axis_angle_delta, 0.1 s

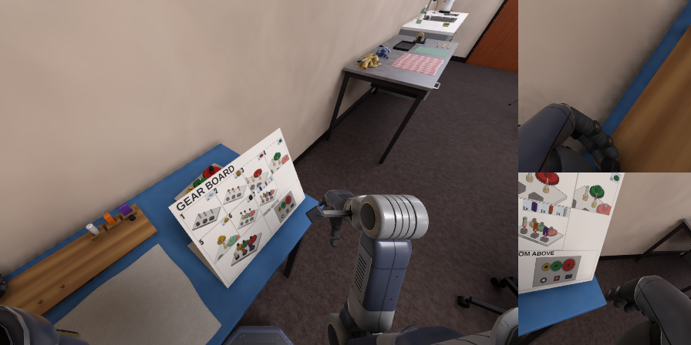R 387 -181 1010, 0 0 -100, 100 0 0, 96, tips 15 -12 123, 21 106 124, 4 106 125, -13 107 122, -28 104 102. L 249 709 870, 0 0 -100, -91 -42 0, 11, tips 15 -33 124, 24 -58 125, 6 -60 125, -10 -40 59, -21 -40 53. Base. Head 0 46. Camera 113 2 1478, 70 0 -72, 0 -100 0

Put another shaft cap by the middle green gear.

right position: 0.0 0.0 0.0
left position: -0.1 -0.3 2.7; gripper: 0.0; thumb: 0.1 -1.2 -0.3; index: -0.1 0.6 -0.2; middle: 0.0 0.7 -0.3; ring: 0.0 -0.1 -0.2; little: 0.0 -0.1 -0.1
base: 0.0 0.0 0.0
